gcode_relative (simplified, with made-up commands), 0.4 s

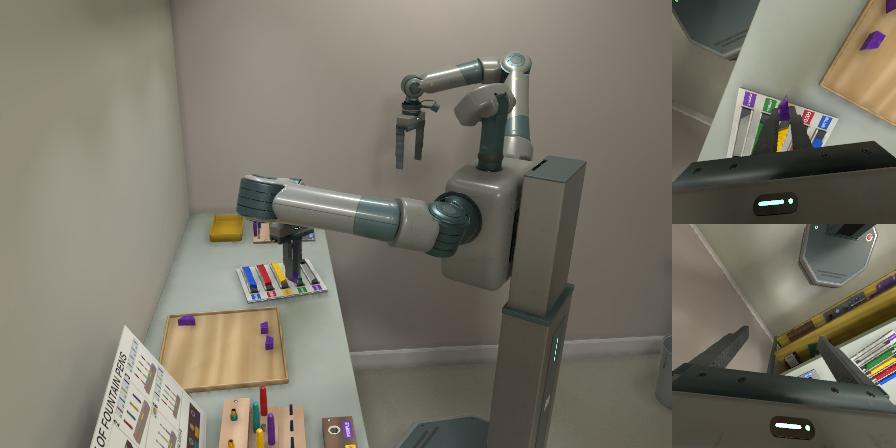R 470 -359 304, 0 0 -100, 0 100 0, 128. L 544 215 82, 0 0 -100, 20 98 0, 19. Base. Camera -452 1459 886, 52 -77 -38, -83 -56 0

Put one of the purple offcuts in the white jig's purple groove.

T1 G91 G1 X0.1 Y-0.5 Z-0.2
T2 G91 G1 X12.1 Y-75.6 Z-3.9 A-0.3 B0.3 C-18.2 S0.0
